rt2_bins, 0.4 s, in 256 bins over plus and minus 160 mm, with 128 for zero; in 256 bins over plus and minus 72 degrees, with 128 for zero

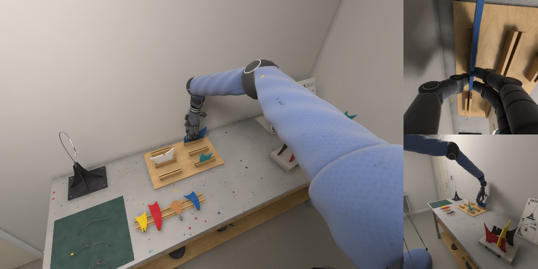R 1003 -176 88, -4 23 -97, -99 -17 0, 0, tips 0 -11 176, 15 11 178, -15 11 178. Base. Head -15 43. Camera 140 -26 920, 70 -19 -69, -26 -97 0

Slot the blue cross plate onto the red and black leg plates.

0 128 128 139 128 128 128 255 128 128 128 128 128 128 128 127 127 128 128 128 128 128
